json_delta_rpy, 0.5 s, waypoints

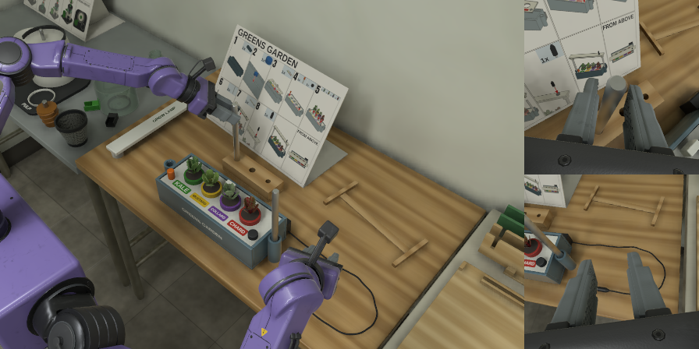R 453 -425 308, 73 30 -62, 37 -93 0, 32. L 683 70 206, 60 -52 -60, -66 -75 0, 28. Base. Camera -16 -757 1133, 47 49 -73, 72 -70 0

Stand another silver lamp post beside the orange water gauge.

{"right": {"position": {"x": 0.1, "y": 0.1, "z": 0.0}}, "left": {"position": {"x": 0.2, "y": -0.1, "z": 22.8}, "grip": 0.00}}
